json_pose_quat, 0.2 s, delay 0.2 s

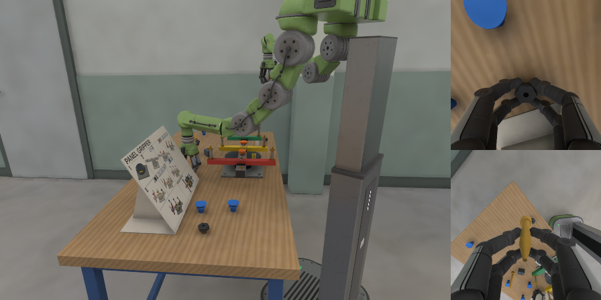R 604 -452 369, 0 0 -100, -100 7 0, 11, tips 19 -13 147, 18 13 147, -18 6 144, -18 -6 144. L 568 275 22, 0 0 -100, -98 -20 0, 12, tips 19 14 145, 18 -14 145, -18 -14 146, -18 14 146. Base. Camera -398 1115 572, 62 -71 -33, -76 -65 -2
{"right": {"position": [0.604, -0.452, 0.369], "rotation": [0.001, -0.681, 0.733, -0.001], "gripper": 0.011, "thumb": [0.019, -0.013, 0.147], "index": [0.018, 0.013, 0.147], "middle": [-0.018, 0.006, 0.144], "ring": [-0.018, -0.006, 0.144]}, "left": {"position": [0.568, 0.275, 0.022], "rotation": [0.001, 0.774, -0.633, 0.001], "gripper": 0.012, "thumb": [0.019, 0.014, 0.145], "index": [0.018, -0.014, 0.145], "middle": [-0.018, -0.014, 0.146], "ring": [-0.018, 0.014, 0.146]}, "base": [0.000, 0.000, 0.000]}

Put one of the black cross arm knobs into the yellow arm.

{"right": {"position": [0.603, -0.452, 0.369], "gripper": 0.000, "thumb": [0.019, -0.004, 0.143], "index": [0.018, -0.001, 0.141], "middle": [-0.018, 0.000, 0.142], "ring": [-0.018, 0.001, 0.141]}, "left": {"position": [0.568, 0.274, 0.027], "gripper": 0.000, "thumb": [0.018, 0.004, 0.140], "index": [0.019, 0.002, 0.139], "middle": [-0.017, 0.002, 0.139], "ring": [-0.017, -0.002, 0.138]}}
